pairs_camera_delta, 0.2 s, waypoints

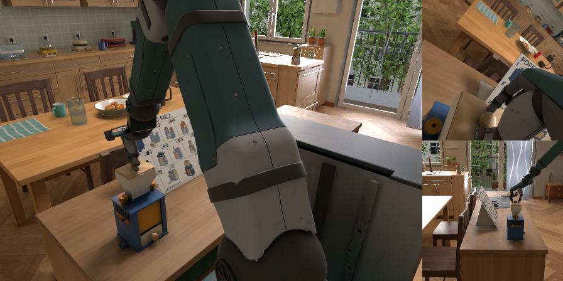R -221 65 849, 0 90 43, -48 -37 79, 15, tips 15 26 124, 15 66 126, 7 45 63. Base. Camera 1474, 1 -91 -42

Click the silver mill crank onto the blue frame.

position x=+0 y=+0 z=+0 rotation rx=+0.0 ry=+0.0 rz=-0.1 grip=+1 thumb thumb_x=+0 thumb_y=-1 thumb_z=+0 index index_x=+0 index_y=+3 index_z=+0 middle middle_x=+0 middle_y=-1 middle_z=+7 | base forward=+0 left=+0 turn_left=+0.0
